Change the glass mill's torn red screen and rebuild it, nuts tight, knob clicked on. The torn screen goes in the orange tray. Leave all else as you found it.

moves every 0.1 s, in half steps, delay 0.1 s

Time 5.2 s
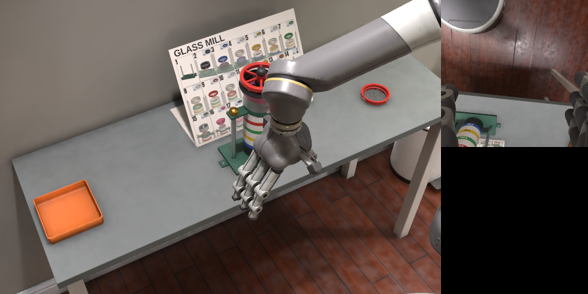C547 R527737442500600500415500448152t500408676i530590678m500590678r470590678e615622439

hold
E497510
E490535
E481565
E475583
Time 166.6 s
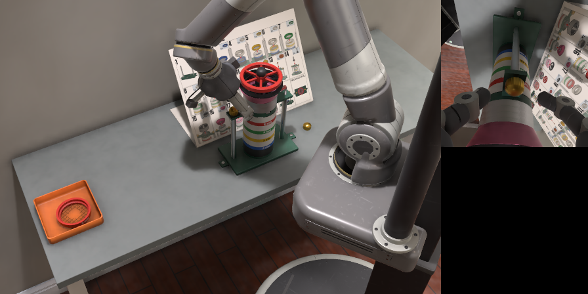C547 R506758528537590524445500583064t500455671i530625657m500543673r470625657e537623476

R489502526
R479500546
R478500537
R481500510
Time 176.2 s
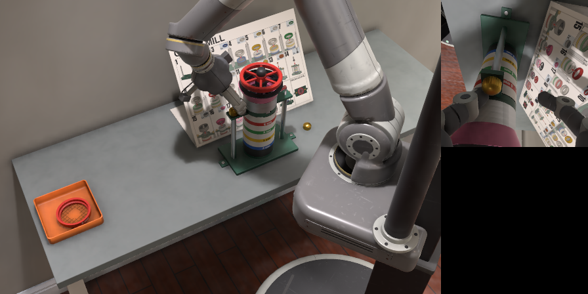C547 R501758534537590524445501583068t500452672i530625657m500543674r470625657e532625479

R466500488t500504499
R468502501t500506499
R471502511t500507499
R471500509t500510498
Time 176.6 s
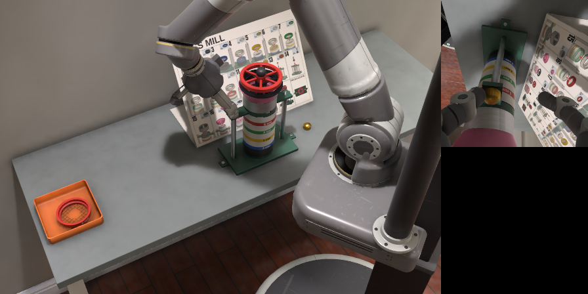C547 R495758531537590523445501583072t500448672i530625657m500543674r470625657e530626478

R482500498t500511498
R513500464t500509499
R539498433t500504500
R533498450t500498501
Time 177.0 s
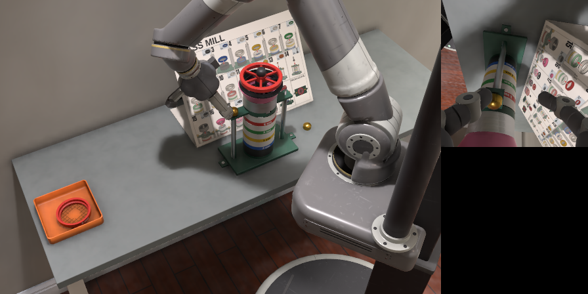C547 R495758527537590524445500584062t500458670i530625657m500543674r470625657e529626477

R510500484t500496501
R499502502
hold
hold
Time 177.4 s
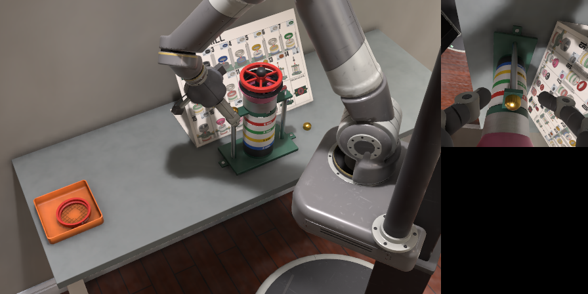C547 R497758522537590524445500583064t500455671i530625657m500543674r470625657e533624474

hold
R505500504499494502500t500505494m500492487
R513500507499488502500t500512486m500488486
R517500510497484503500t500512487m500489488
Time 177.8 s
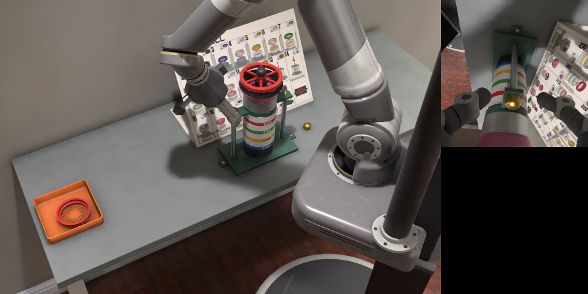C547 R498758523535590525442500582057t500457669i530625657m500538667r470625657e533624474

R517500512497480503500m500491496
R514502509497480503500m500496499
R513506507496484505500t500501499m500496500
R511510506496484505500t500502501
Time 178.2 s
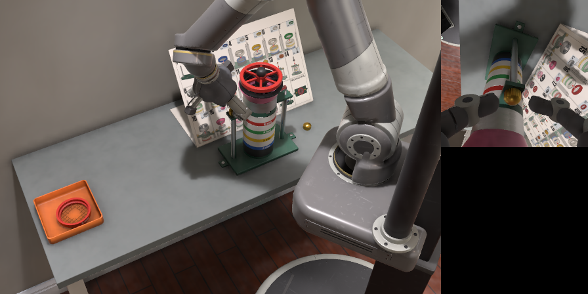C547 R502759525529592527431500572036t500469656i530625657m500528660r470625657e538622474

R511510506496484505500t500493506i500499501m500498500
R509508505496486505500t500503501i500500501
R507506505496488505500
R503504503
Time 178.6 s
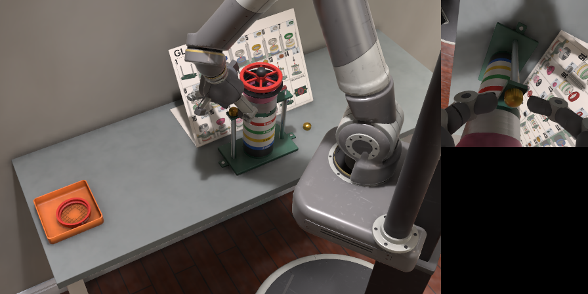C547 R504761526523594527423500564035t500467659i530625657m500526660r470625657e541620474

hold
R500502500500500500500m500501500
Ri500501499
Rt500503500m500496500
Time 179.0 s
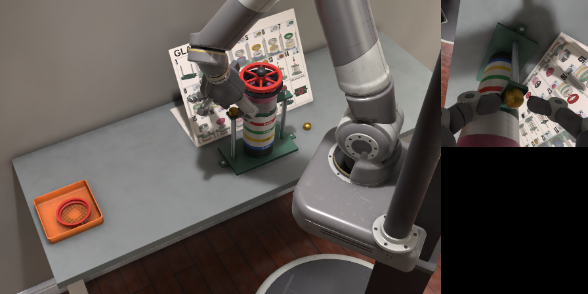C547 R504761527521594527422500563032t500471658i530624658m500526660r470625657e542620474

Rt500504500
Rt500505500m500495500
Rm500495500
Rt500503500m500495500
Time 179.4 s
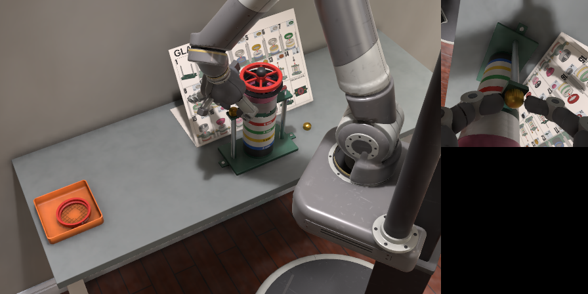C547 R504761527521594527422500563024t500475658i530623659m500522660r470625657e542620474

Rt500503500m500495500
Rt500499500m500499500
Rt500507496i500499500m500487493r500498502
Rt500515491i500496503m500474484r500494505
Rt500522486i500493506m500466475r500493506
Rt500520488i500493505m500468477r500492506
